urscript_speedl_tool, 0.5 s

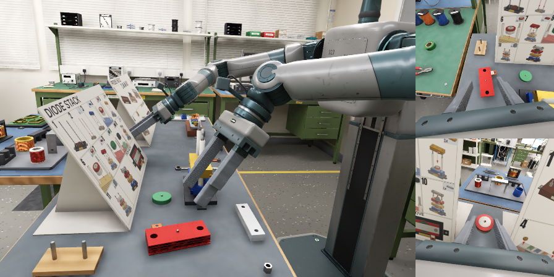R -275 287 974, -78 60 -18, -23 0 97, 51. L -12 251 483, -56 81 -20, -34 0 94, 70. Camera 365, 1 29 96, 100 -5 0

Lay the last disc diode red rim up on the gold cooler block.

speedl(in_tool([0.017, -0.093, -0.196, 0.39, 0.00, -0.29]), a=5) # right
rq_move(174) # right
speedl(in_tool([0.000, 0.000, 0.000, 0.00, 0.00, 0.00]), a=5) # left
rq_move(115) # left
